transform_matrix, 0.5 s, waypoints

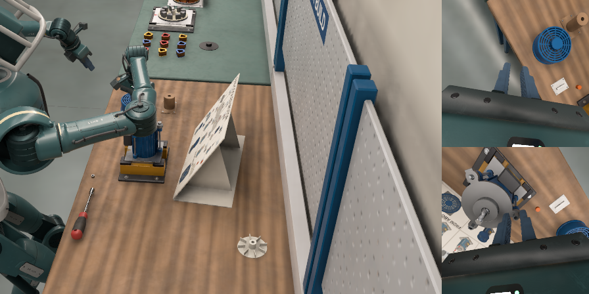R 464 14 189, 0 0 -100, -44 90 0, 18. L 428 403 185, 48 15 -87, 30 -95 0, 20. Base. Camera -164 -1517 1211, 44 69 -57, 86 -50 6
right matrix: -0.896 -0.444 0.000 0.464 -0.444 0.896 0.003 0.014 -0.002 0.003 -1.000 0.189; gripper: 0.018
left matrix: 0.826 0.297 0.478 0.428 0.256 -0.955 0.151 0.403 0.501 -0.002 -0.865 0.185; gripper: 0.020
base: 0.000 0.000 0.000

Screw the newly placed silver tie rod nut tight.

right matrix: -0.894 -0.449 0.001 0.464 -0.449 0.894 0.004 0.014 -0.002 0.003 -1.000 0.189; gripper: 0.000
